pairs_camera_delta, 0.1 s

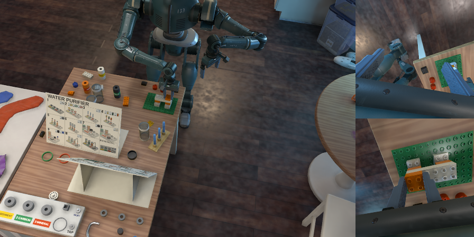R -55 -127 1917, -7 67 74, -97 -21 10, 31. L 178 -268 1836, -3 58 81, -72 55 -43, 110. Base. Camera 1567, 4 -58 -81

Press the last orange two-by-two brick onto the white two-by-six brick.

R: position x=-1 y=+6 z=+9 rotation rx=+0.2 ry=-0.1 rz=+0.1 grip=-31 | L: position x=+0 y=+1 z=+0 rotation rx=+0.1 ry=+0.0 rz=+0.0 | base forward=+0 left=+0 turn_left=+0.0
